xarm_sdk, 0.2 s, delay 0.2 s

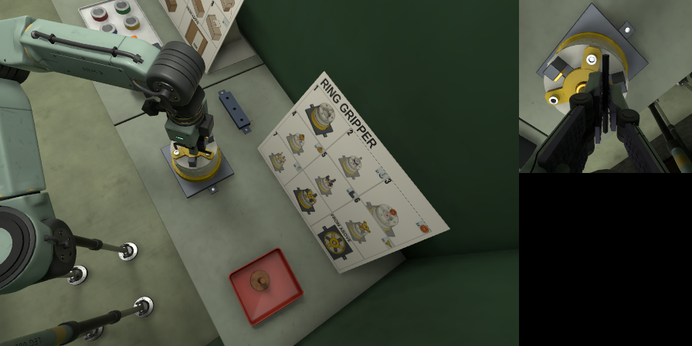R 579 102 168, 0 0 -100, -64 -76 0, 5. Base. Camera 537 -190 760, 24 27 -93, 90 -42 11
arm.set_servo_cartesian([579.0, 101.8, 168.4, 179.8, 0.0, -40.1])
arm.set_gripper_position(34)
base.move(0.0, 0.0, 0.0)

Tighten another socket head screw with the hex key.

arm.set_servo_cartesian([577.8, 103.0, 167.3, 179.9, -0.1, -33.8])
arm.set_gripper_position(2)
base.move(-0.1, 0.1, 0.0)
